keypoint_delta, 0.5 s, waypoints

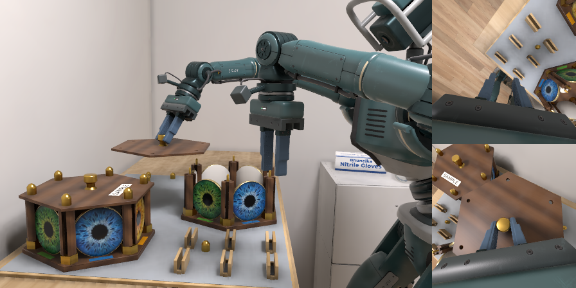R -137 172 1119, -44 83 -35, -63 0 78, 27. L 108 167 754, 0 100 0, -41 1 91, 36. Base. Camera 373, 0 17 99, 100 -1 0

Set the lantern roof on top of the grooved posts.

R657503458486500520518500479 L500500500 B500500500
